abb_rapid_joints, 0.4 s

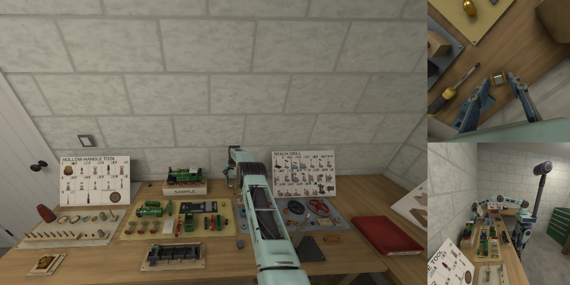R joints 1 76 1 38 -1 62 29, 743 -12 34, 8 0 -100, 48 87 3, 49. Torso joints 451. Base. Camera 11 132 759, 88 -3 -48, -3 -100 0
MoveAbsJ [1.3,76.1,1.1,37.8,-1.3,61.7,28.5], vmax, fine, tool0;
g_MoveTo 49.3;
Set_torso [451.1];
Set_base [0.0,0.0,0.0];

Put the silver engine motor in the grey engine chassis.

g_MoveTo 22.9;
